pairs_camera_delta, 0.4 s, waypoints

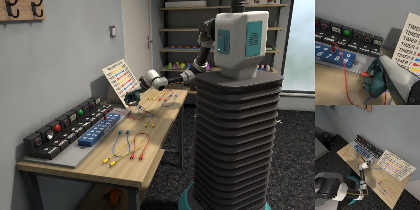R -162 9 1515, -17 98 3, -91 -17 38, 1, tips 18 35 106, 18 57 108, 6 45 62, -10 41 56, -22 41 51. Base. Camera 1307, -3 -94 -34

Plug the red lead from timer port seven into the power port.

position x=-30 y=-61 z=-8 rotation rx=+12.3 ry=-11.0 rz=+0.6 grip=-1 thumb thumb_x=+0 thumb_y=+8 thumb_z=-4 index index_x=+1 index_y=-8 index_z=-4 middle middle_x=+0 middle_y=+0 middle_z=+0 ring ring_x=+0 ring_y=+2 ring_z=-1 little little_x=+0 little_y=+0 little_z=+0 | base forward=+0 left=+0 turn_left=+0.0
